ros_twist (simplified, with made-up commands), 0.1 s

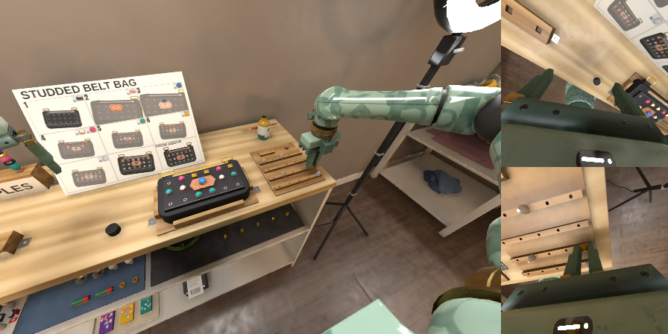R 515 -385 870, 0 0 -100, 0 -100 0, 13. L 563 309 1021, 0 0 -100, 35 -94 0, 110. Base. Camera 184 -30 1281, 67 -27 -70, -37 -93 0

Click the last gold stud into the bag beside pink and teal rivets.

right_twist: {linear: {x: 0.000, y: 0.000, z: 0.000}, angular: {x: 0.00, y: 0.00, z: 0.00}}
right_gripper: {position: 0.007}
left_twist: {linear: {x: 0.000, y: 0.000, z: 0.000}, angular: {x: 0.00, y: 0.00, z: 0.00}}
left_gripper: {position: 0.110}
cmd_vel: {linear: {x: 0.000, y: 0.000}, angular: {z: 0.00}}
